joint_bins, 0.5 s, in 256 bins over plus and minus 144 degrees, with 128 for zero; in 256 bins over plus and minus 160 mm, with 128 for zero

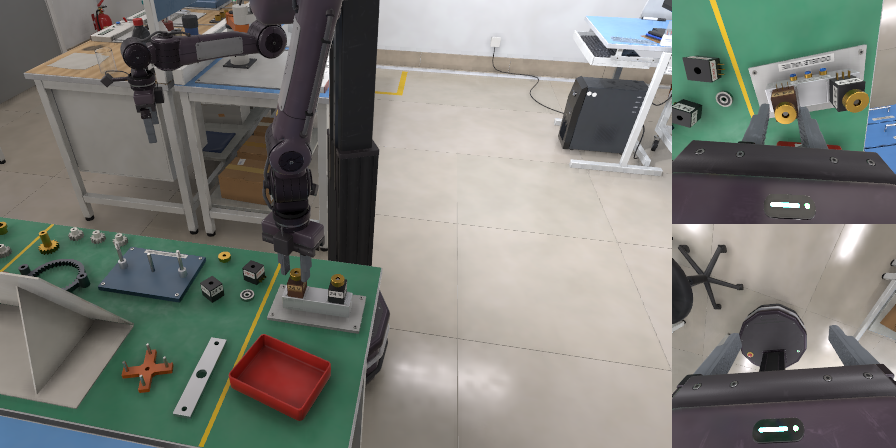R joints -2 1 -18 97 7 -96 11, 427 -120 953, 0 0 -100, 0 -100 0, 110. L joints 1 96 -78 105 -13 -8 -37, 139 494 899, 0 0 -100, -76 65 0, 35. Torso joints 948. Base. Camera 241 1229 1560, -20 -78 -59, -97 24 1

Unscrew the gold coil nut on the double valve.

128 128 128 128 128 128 128 255 124 128 131 128 128 128 71 82 128 128 128 128
